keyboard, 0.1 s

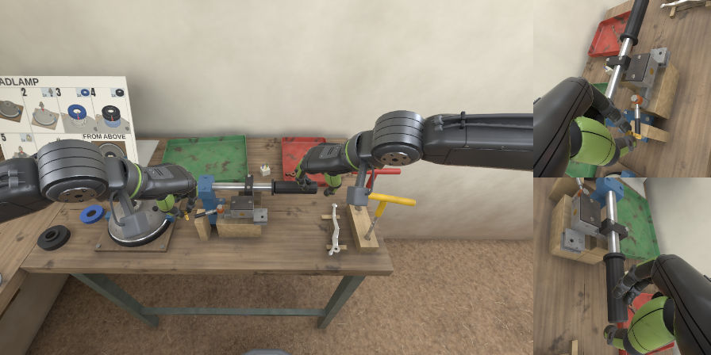R 113 416 357, 10 98 17, -86 0 51, 33, tips 15 23 125, 24 71 125, 6 71 125, -10 40 66, -21 39 59. L -171 413 293, -7 99 8, -71 1 -71, 0, tips 16 -38 125, 17 -56 125, 7 -45 62, -10 -43 56, -22 -42 51. Base. Head 0 47. Camera 1356, 0 73 68, 100 0 0

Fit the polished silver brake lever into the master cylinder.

R> d5 f3 s19 q4
